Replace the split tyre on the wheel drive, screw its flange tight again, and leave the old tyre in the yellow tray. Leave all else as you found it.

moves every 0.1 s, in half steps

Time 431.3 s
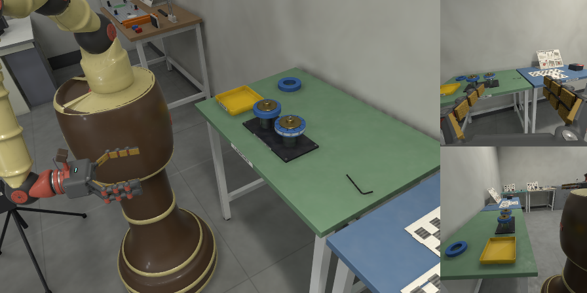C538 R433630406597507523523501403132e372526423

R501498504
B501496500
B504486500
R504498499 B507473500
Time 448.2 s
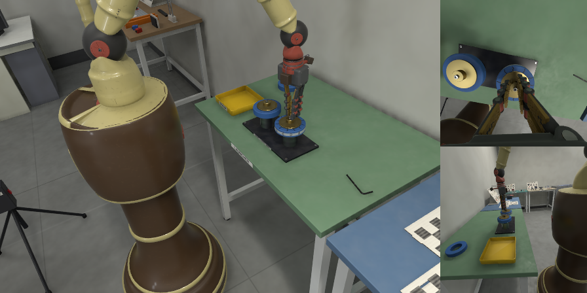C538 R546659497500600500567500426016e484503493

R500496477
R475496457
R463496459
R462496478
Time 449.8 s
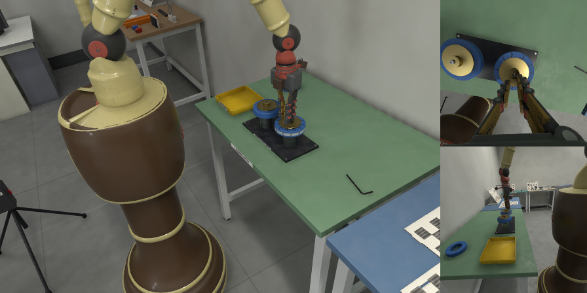C538 R539659490500600501567500426016e481501490

R522496533
R536498538
R535498534
R519496507
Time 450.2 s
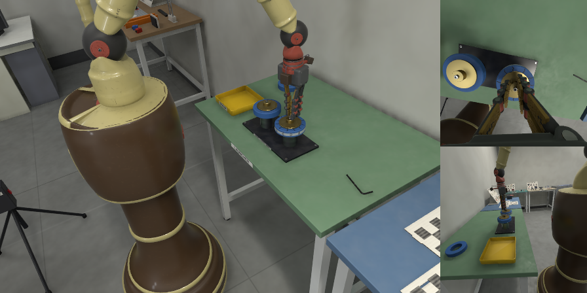C538 R545659496500600500567500426016e484503493

R500496477
R478496459
R463496459
R468496476
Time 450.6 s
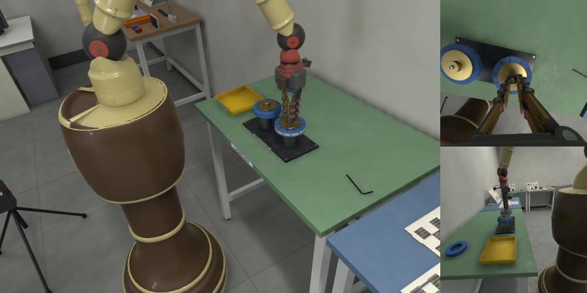C538 R541659490500600501567500426016e482502490

R482498495
hold
hold
hold
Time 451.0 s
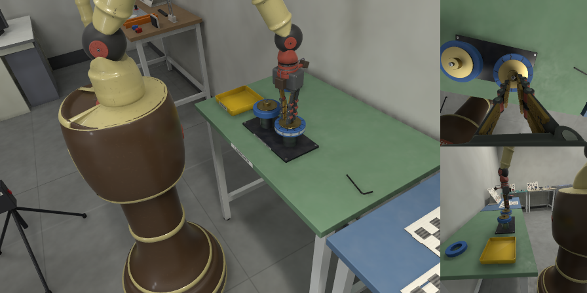C538 R540659490500600500567500426016e482502490

hold
hold
hold
R498496501500500500522
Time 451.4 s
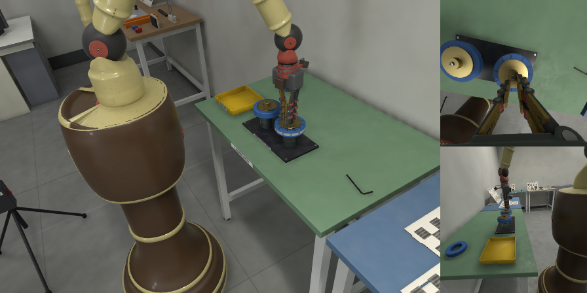C538 R540659490500600500567500426016e481501490

hold
hold
hold
hold
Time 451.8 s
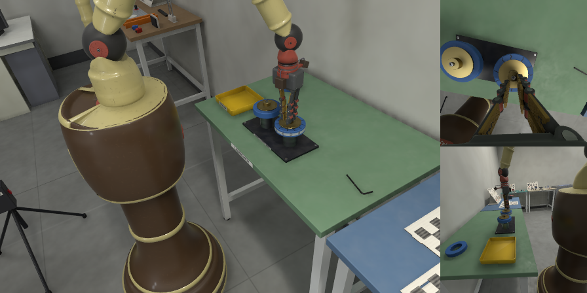C538 R540659490500600500567500426021e481501490

hold
hold
hold
hold
hold
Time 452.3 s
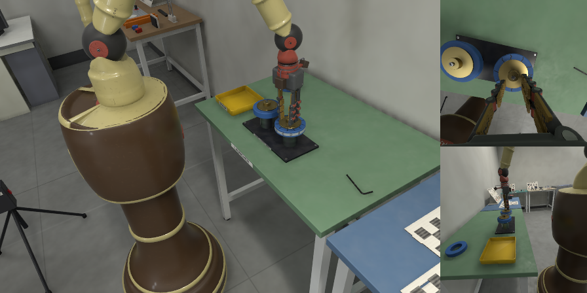C538 R540659490500600500567500426038e481501490

R501502504
R507508510
R513512515
R510510514498498501500
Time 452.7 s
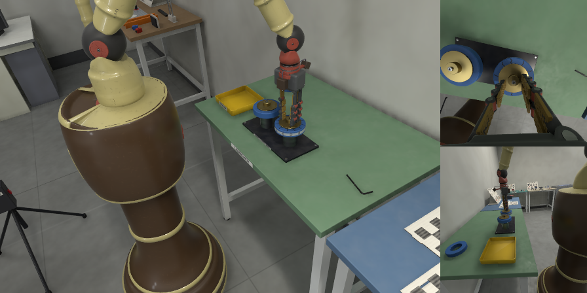C538 R542660492500600500567500426038e483503491

R505506509
R501500504499500498500
hold
hold
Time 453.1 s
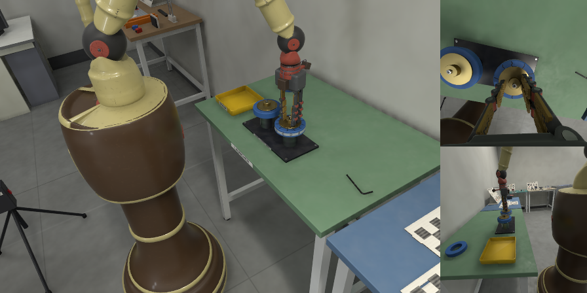C538 R543662493500600500568500426038e484504492

hold
R500498500500500500483
hold
hold
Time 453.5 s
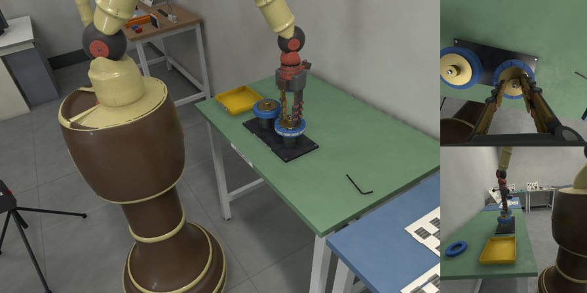C538 R543662493500600500568500426037e484505492

hold
hold
hold
hold
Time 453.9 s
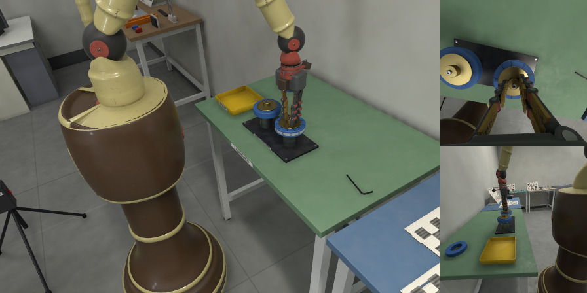C538 R543662493500600500568500426026e484505492

R496496499500500500494
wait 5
R496490499
R496486499
R496484501
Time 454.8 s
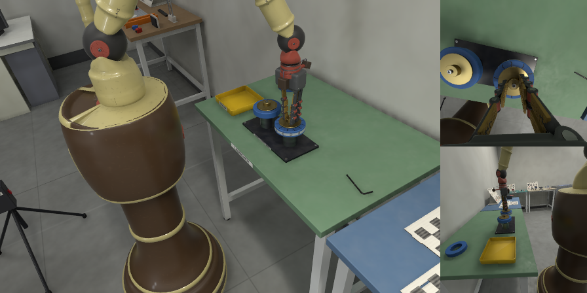C538 R543661493500600500568500426026e484504492

R496488501
R498490501
R498492499
R500492500
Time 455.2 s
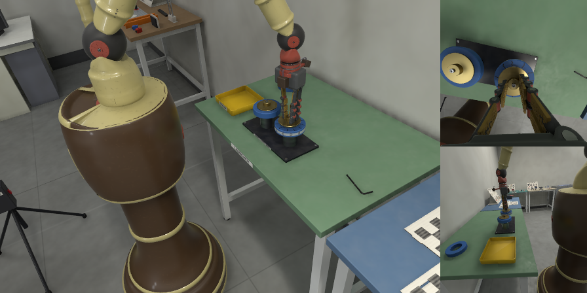C538 R543660493500600500568500426026e483503492

R500492500
R498492501
R498490499
R498490499
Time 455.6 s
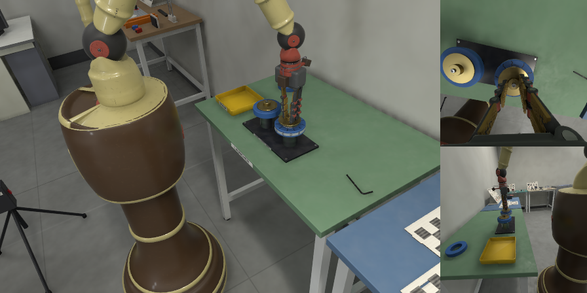C538 R543659493500600500568500426026e483503492

R498488499
R498482501
R498472501
R498464501
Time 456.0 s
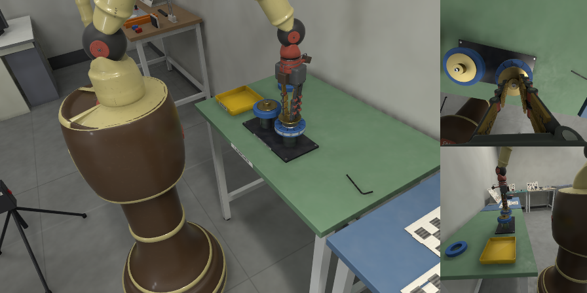C538 R543656493500600500568500426026e481501492

R500462492500502500500
R515472456500510500500
R530486416501518502500
R539498397502520499500
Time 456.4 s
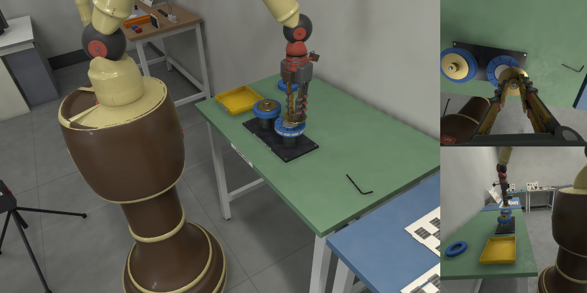C538 R547652483499600500561500421026e480500487

R536504402500520500500
R529514421498516499500
R522528438498514499500
R515550452498510499500
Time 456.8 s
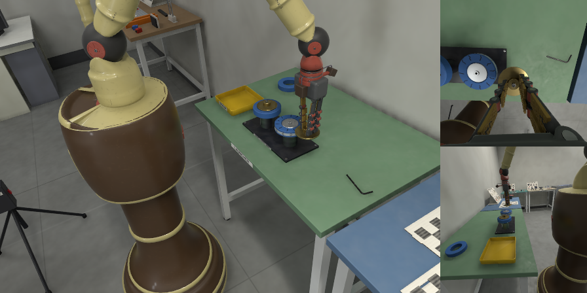C538 R553657467499600500552501415026e485506478

R513568459499508498500
R514584461499508498500
R514594463499508498500
R511592472
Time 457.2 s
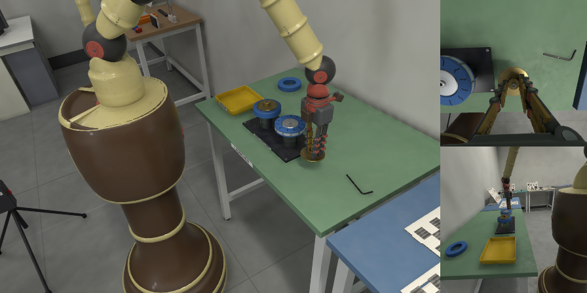C538 R557675459499600501547501412026e493519472

R504582484498502499500
R501554496
R496530501
R499512502
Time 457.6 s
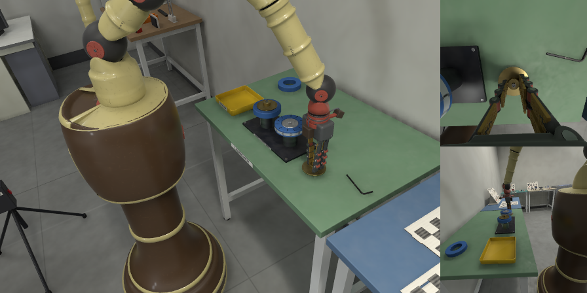C538 R557686457500600500547500412026e498529469

R497508503
R499502502
hold
hold
R497498503500500500517
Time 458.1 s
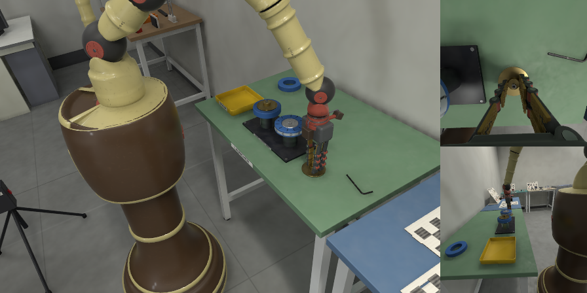C538 R557687457500600499547500412026e499530469

hold
hold
hold
hold
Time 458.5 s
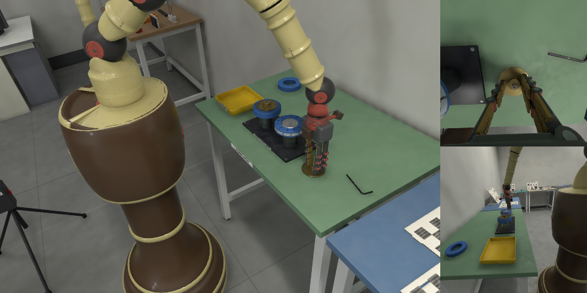C538 R557687457500600499547500412038e499531469

hold
hold
hold
R498496501
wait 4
R497496503
hold
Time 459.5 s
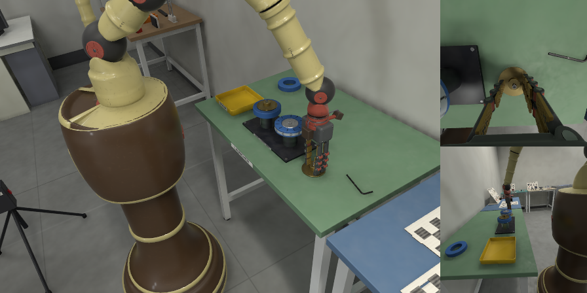C538 R557687457500600500547500412043e499531469

hold
hold
R499476502500500500540
R499458502500500500540
R498444501499500498540
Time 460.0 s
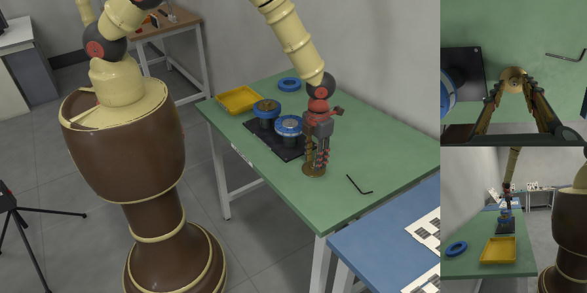C538 R557682458500600500547500412045e498528470

R494442502500500500540
R498416501500500500540
R499394502500500500540
R494396508500500500540
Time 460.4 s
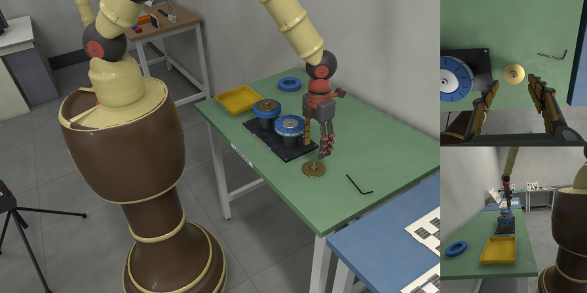C538 R557665458501600499547499412076e491516471

R485418519501500498540
R480446533508500483540
R477464542513502467537
R472480541513502465500
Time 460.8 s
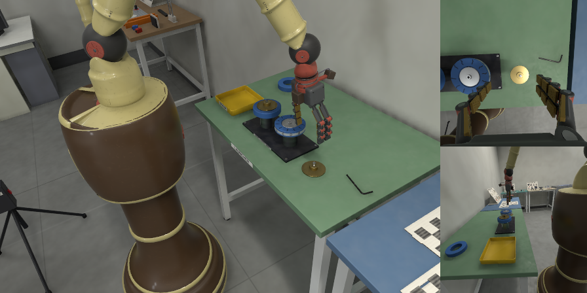C538 R554655464516599505546497411111e481504473

R475488536511502468500
R479496535511500474500
R480498533511500474500
R480496533511500474500
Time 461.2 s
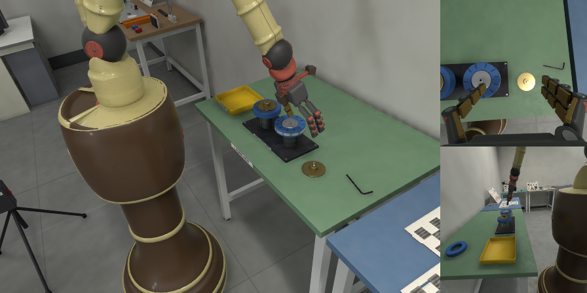C538 R550655470532594511545495411126e472501475

R474496534513500473500
R473496535513500473500
R473496537515500473500
R473498543518500470500
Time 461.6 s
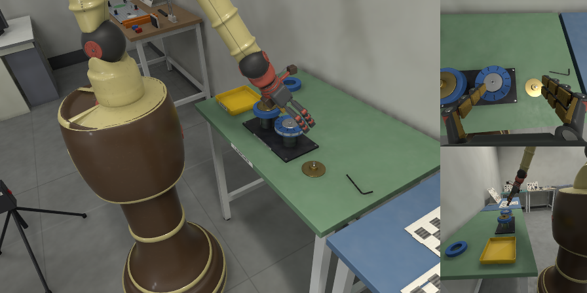C538 R545654478550584520544495410126e454509478

R473498549521500465500
R469500553524498462500
R469500551525498464500
R475504545520498469500
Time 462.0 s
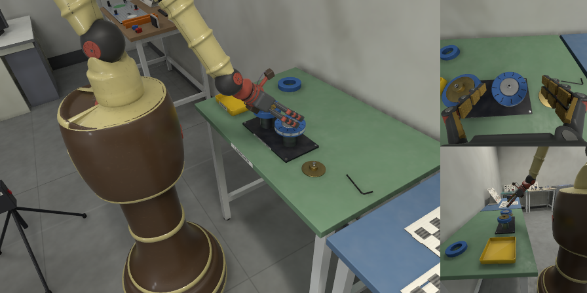C538 R539655488566568532544498410126e438520480

R489510526513500482500
R499512511506500492500
R501504502
R498498501
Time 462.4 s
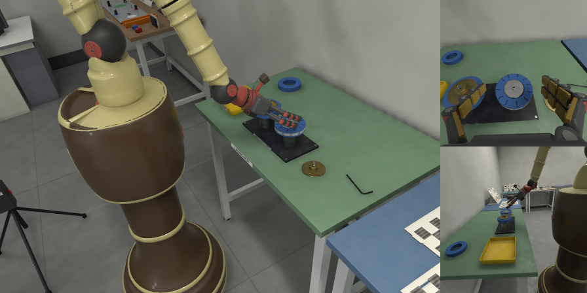C538 R539657491572560535544500410126e441523480

hold
hold
R504516505
R510534507
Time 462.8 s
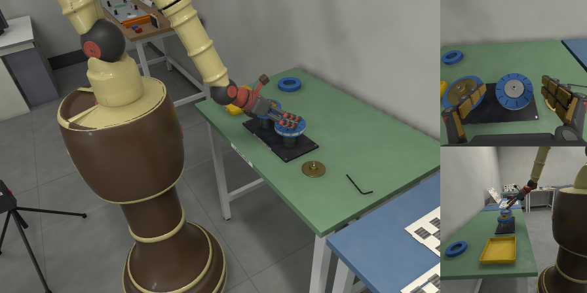C538 R539659492572560535544500410126e442523479

R515546510
R519540507
R514532506
R508522506
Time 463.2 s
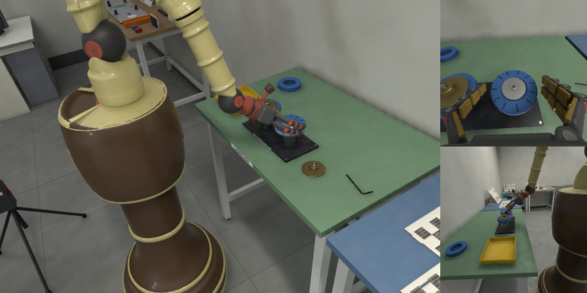C538 R543667493571560536545500410126e449530479

R501512504
hold
hold
hold
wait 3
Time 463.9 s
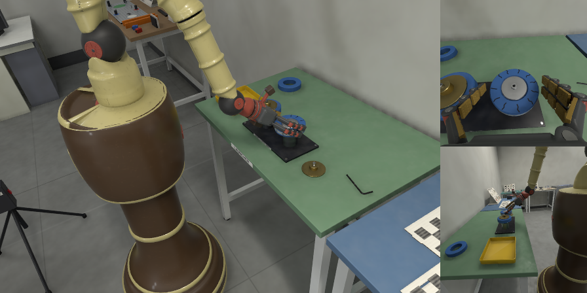C538 R543669494572560535544500410126e451532479

R499496498
hold
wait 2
R498498501500500500475
hold
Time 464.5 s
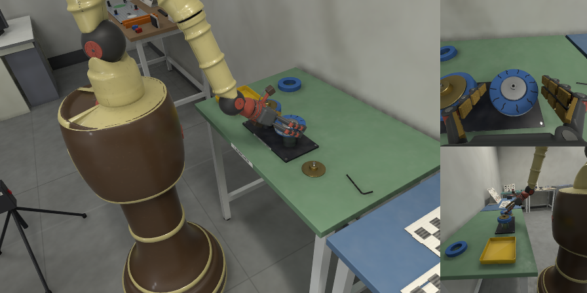C538 R543669494572560535544500410126e451532479

R498496501
hold
hold
hold
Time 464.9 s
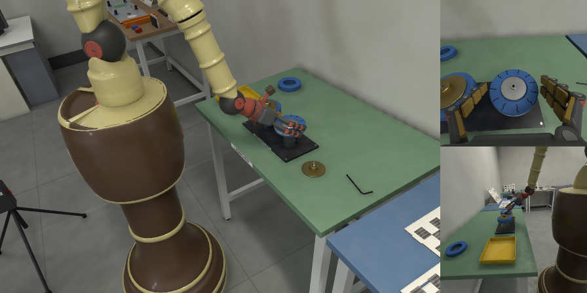C538 R543669494572560535544500410123e451532479

hold
hold
hold
hold
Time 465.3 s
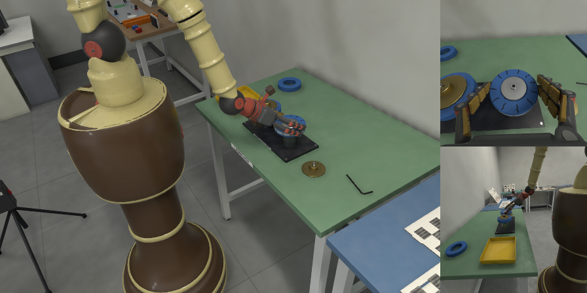C538 R543669494572560535544500410109e451532479

hold
R498498501500500500490
hold
hold
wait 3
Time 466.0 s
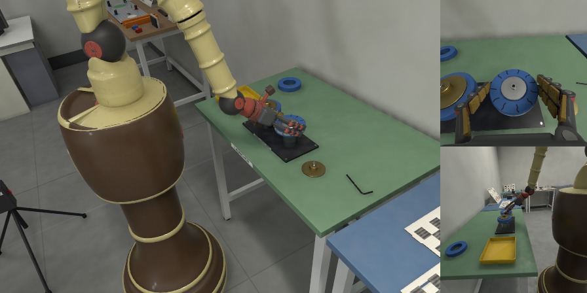C538 R543669494572560535544500410109e451532479

R498486501
R498472501
R500454500
R498448499
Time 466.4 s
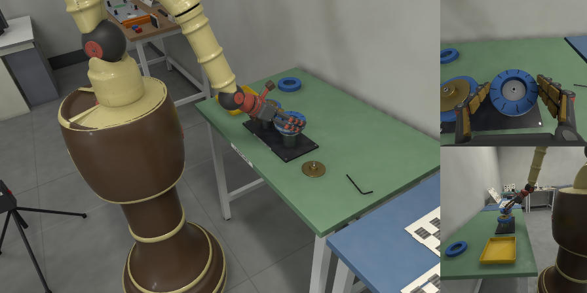C538 R543665494571561535544500410109e449528479

R498444499
R496448501
R495448510
R486452525500496500500
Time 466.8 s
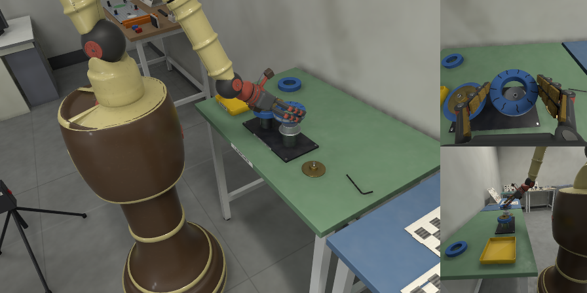C538 R543653495571561535544500410109e444520481

R471464552502488499500
R456482579502478499500
R444494601500472500500
R440496611500470500500
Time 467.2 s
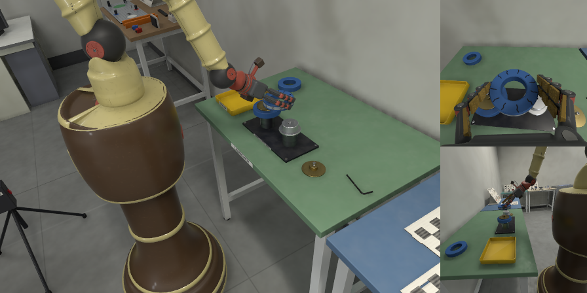C538 R534650511566561545557499418109e440516485

R437496614502470499500
R434496612502470499500
R436498610502470499500
R439500605502472499500
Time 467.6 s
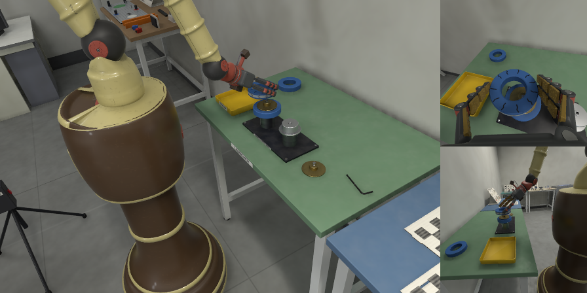C538 R521650534556561557572499430109e437514491

R443508598502472501500
R447516592502474501500
R450532587502474499500
R450546587502476499500
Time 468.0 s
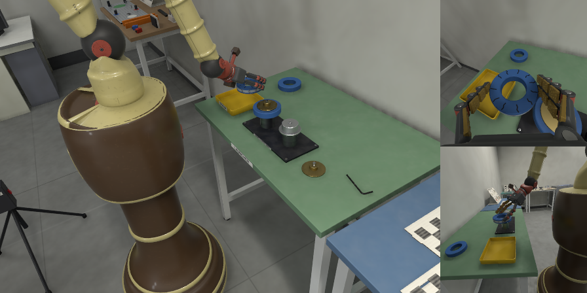C538 R511655553545561566583499444109e438516497

R447556590502474499500
R445558591502474499500
R447558584500476500500
R456554571500480500500
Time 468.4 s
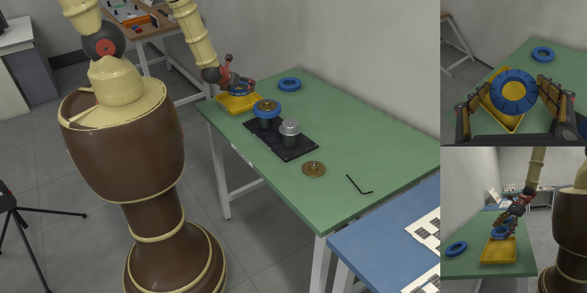C538 R500668571533561572591500459109e444526506

R473538543502488499500
R487522514502494499500
hold
hold
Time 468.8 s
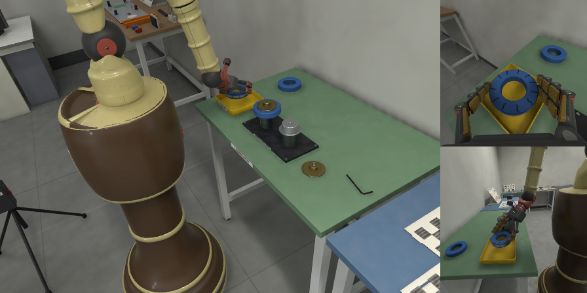C538 R498672575530560574593500463109e447531510

hold
R498498499
R499502502e511504509
R506516519500502500500e531514527
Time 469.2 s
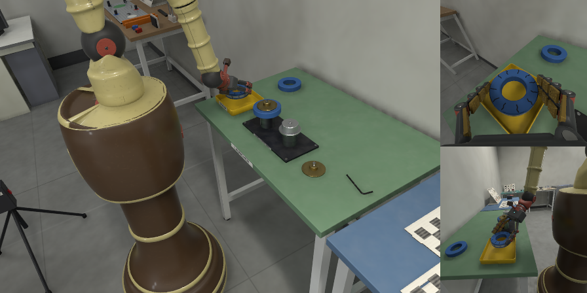C538 R498673575530560574593500462109e448531511

R512532534e546528543
R510546528501502502500e550538542
R503546512e544538531
R497536497500502500500e535534519
